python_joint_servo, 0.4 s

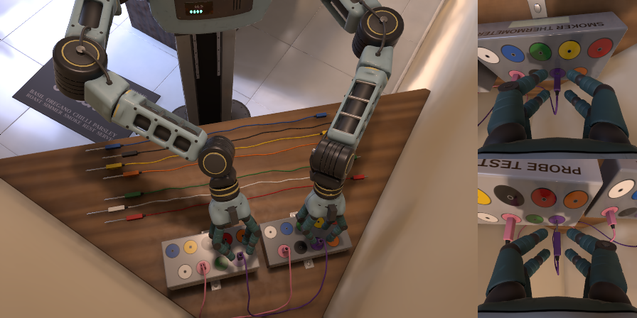R joints 96 19 -110 76 -122 51 160, 687 -59 131, 69 7 -72, -9 100 1, 26, tips 19 -21 131, 19 21 131, -19 20 131, -19 -20 131. L joints 89 24 -101 65 -104 58 132, 686 142 91, 47 -4 -88, 9 100 0, 26, tips 19 21 131, 19 -21 131, -19 -20 131, -19 19 131. Torso joints 739. Base. Camera 819 -126 906, -40 13 -91, 22 98 5
right.servo_j([1.682, 0.326, -1.915, 1.323, -2.132, 0.886, 2.795])
right.gripper.move(0.026)
right.move_thumb(0.019, -0.021, 0.131)
right.move_index(0.019, 0.021, 0.131)
right.move_middle(-0.019, 0.020, 0.131)
right.move_ring(-0.019, -0.020, 0.131)
left.servo_j([1.559, 0.421, -1.754, 1.126, -1.823, 1.006, 2.306])
left.gripper.move(0.026)
left.move_thumb(0.019, 0.021, 0.131)
left.move_index(0.019, -0.021, 0.131)
left.move_middle(-0.019, -0.020, 0.131)
left.move_ring(-0.019, 0.019, 0.131)
torso.move(0.739)
base.move(0.000, 0.000, 0.000)

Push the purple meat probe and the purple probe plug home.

right.servo_j([1.699, 0.322, -1.906, 1.319, -2.112, 0.907, 2.782])
right.gripper.move(0.027)
right.move_thumb(0.019, -0.022, 0.131)
right.move_index(0.019, 0.022, 0.131)
right.move_middle(-0.019, 0.021, 0.131)
left.servo_j([1.557, 0.420, -1.755, 1.124, -1.824, 1.004, 2.305])
left.move_middle(-0.019, -0.021, 0.131)
left.move_ring(-0.019, 0.021, 0.131)
torso.move(0.740)
